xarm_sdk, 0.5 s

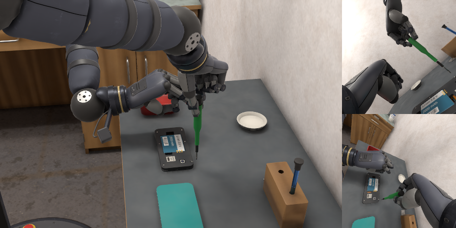R 508 -151 1027, 8 -3 -100, 32 95 0, 2, tips 15 36 124, 15 62 125, 7 45 63, -10 43 56, -22 42 51. L 490 -36 961, 83 26 -49, -51 2 -86, 0, tips 21 -44 81, 17 -48 124, 6 -44 74, -10 -40 66, -23 -38 60. Base. Camera 509 -868 1489, -6 83 -56, 100 7 -1
right.set_servo_cartesian([507.7, -150.6, 1027.2, -179.8, 4.7, 161.3])
right.set_gripper_position(17)
right.move_thumb(15.1, 36.4, 124.4)
right.move_index(15.4, 62.0, 124.8)
right.move_middle(6.7, 44.7, 63.1)
right.move_ring(-9.8, 43.1, 56.1)
right.move_little(-21.8, 41.5, 50.9)
left.set_servo_cartesian([490.0, -36.0, 961.2, -119.8, 8.5, -77.7])
left.set_gripper_position(0)
left.move_thumb(21.1, -44.0, 80.6)
left.move_index(17.2, -47.9, 124.4)
left.move_middle(6.1, -43.7, 74.1)
left.move_ring(-10.2, -40.4, 66.4)
left.move_little(-22.6, -38.3, 60.1)
base.move(0.0, 0.0, 0.0)

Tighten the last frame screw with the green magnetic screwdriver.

right.set_servo_cartesian([503.3, -150.2, 1027.3, -179.7, 4.7, 161.3])
right.set_gripper_position(0)
right.move_thumb(15.7, 45.5, 121.5)
right.move_index(16.9, 52.9, 122.1)
right.move_middle(6.7, 44.8, 63.1)
right.move_ring(-10.0, 42.4, 55.7)
right.move_little(-21.2, 40.8, 51.5)
left.move_thumb(21.1, -43.9, 80.6)
left.move_index(16.8, -47.8, 125.0)
left.move_middle(5.9, -43.9, 74.8)
left.move_ring(-9.9, -40.3, 66.1)
left.move_little(-22.6, -38.4, 60.0)
base.move(0.2, -0.1, 0.0)
